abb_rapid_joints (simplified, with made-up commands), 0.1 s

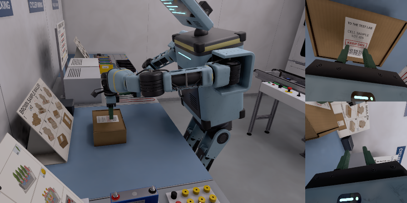R joints 56 52 -88 135 -40 -84 3, 439 -192 178, 99 1 -11, 11 1 99, 40. L joints 97 4 -98 69 87 -80 66, 510 -17 101, 0 0 -100, 1 -100 0, 41. Torso joints 490. Base. Camera 571 1033 647, -25 -88 -40, -97 24 5
T_ROB_R: MoveAbsJ [56.2,51.9,-87.7,135.4,-40.1,-83.6,2.7], v10, fine, tool0;
T_ROB_R: g_MoveTo 39.7;
T_ROB_L: MoveAbsJ [97.3,3.9,-98.1,68.9,86.5,-79.8,66.2], v10, fine, tool0;
T_ROB_L: g_MoveTo 41.4;
Set_torso [489.9];
Set_base [0.0,0.0,0.0];

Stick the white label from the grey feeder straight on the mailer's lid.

T_ROB_R: MoveAbsJ [56.1,51.9,-87.7,135.2,-40.0,-83.5,2.9], v10, fine, tool0;
T_ROB_L: MoveAbsJ [96.8,5.3,-98.4,73.7,85.5,-79.6,69.8], v200, fine, tool0;
Set_base [-0.1,0.0,0.0];
